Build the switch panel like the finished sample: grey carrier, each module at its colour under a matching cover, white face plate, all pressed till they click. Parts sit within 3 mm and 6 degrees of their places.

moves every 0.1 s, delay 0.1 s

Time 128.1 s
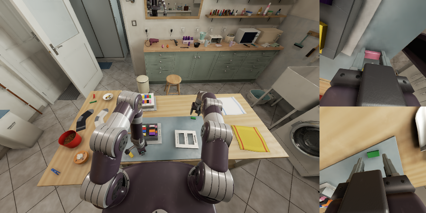C550 R579696393500600500598500478056e564603336 L465707317500600500545500411044e468580325

R499509498501498500500 L507454521500472500500
R500510498501498500500 L512463533499466500500
R500511498500498500500 L516475545499464500500
R499512499500498500500 L519483554500462501500
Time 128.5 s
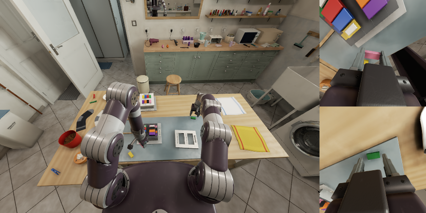C550 R579700393500600500598500480056e564606337 L469690327500600500575500434044e467563318

R499511499 L521487559501460501500
R499509499 L521489556501464500500
R499507498 L519490550501471499500
R499506498 L514496538501481499500
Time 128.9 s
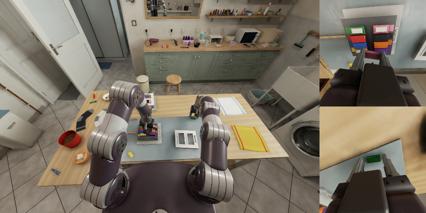C550 R579706393500600500598500482056e564610337 L478685351499600499599501486044e469565320

R499504498 L509505526501491500500
R499503499 L505510514
R499502499 L501512505
L499508500
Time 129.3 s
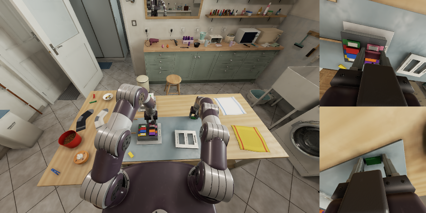C550 R579709393500600500598500482056e564613337 L483687364499600499600501504044e471573325

L499503498
hold
hold
L499499499
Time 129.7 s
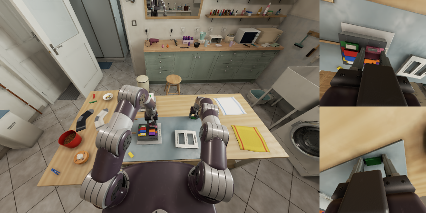C550 R579709393500600500598500482056e564613337 L483688364500600499600500504044e472573325

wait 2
R499499498500500500477 L499505499
L500511499501500499500
L500512499
L499510499
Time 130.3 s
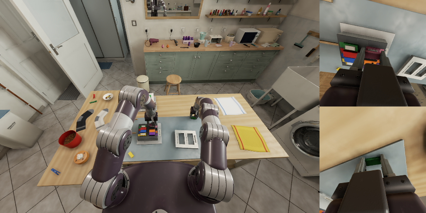C550 R579709393500600500598500482044e564613337 L483691364500600500600500504044e472575326

L498506497
L497502495
L498500499
L498501502
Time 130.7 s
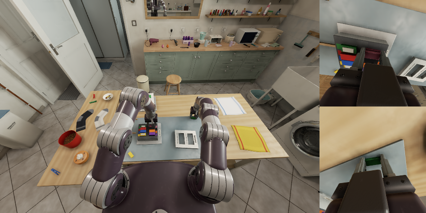C550 R579709393500600500598500482044e564613337 L483694364501600501600499504044e472577327

L501501502
L503501499
L501502498
R500499500 L499502498
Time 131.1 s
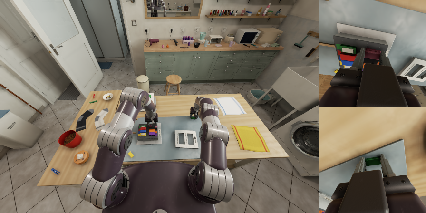C550 R579709393500600500598500482044e565613337 L483694364500600500600500504044e472578327

hold
L499501499
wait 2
L499504499
L498508498
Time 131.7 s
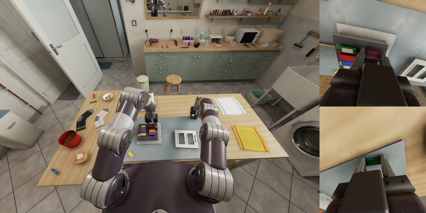C550 R579709393500600500598500482044e564613337 L483695364500600500600500504044e472578327

L498511498
L498513497
R499499500 L499507498
L499501499
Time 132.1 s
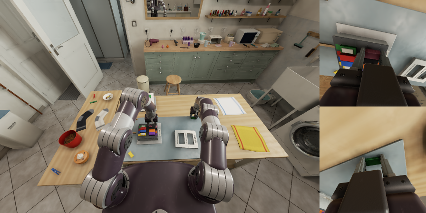C549 R579709394500600500598500482044e564614338 L483695365501600501600499504044e472579329

L499500499
L499499499
hold
hold
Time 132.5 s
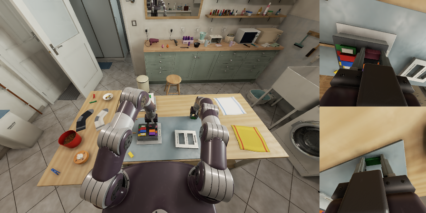C550 R579709393500600500598500482044e564613337 L483695364501600500600499504044e472578327

L499499499500500500512
hold
hold
hold
R499493499 L499497499
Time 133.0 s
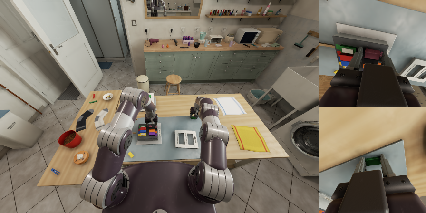C550 R579709393500600500598500482044e564613337 L483695364500600500600500504056e472578327

R499483499500499499500 L499492499
R493470497 L499486498500501500500
R484458494500498500500 L498480497500503500500
R470458490 L493481490500505500500
